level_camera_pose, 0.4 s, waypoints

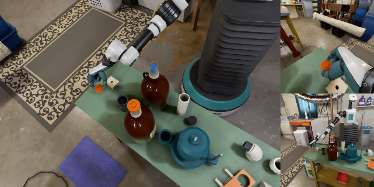R -295 768 459, -8 84 -54, -99 0 16, 23, tips 15 20 124, 15 71 125, 7 44 68, -9 40 61, -21 40 55. Base. Camera 817, -9 88 47, 99 11 0
R426692365492584446401500516023t500500500i500500500m500500500r500500500l500500500 B500500500

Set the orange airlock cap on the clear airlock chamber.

R430674357506585448401500488008t501520495i503481495m500500497r500501497l500501498
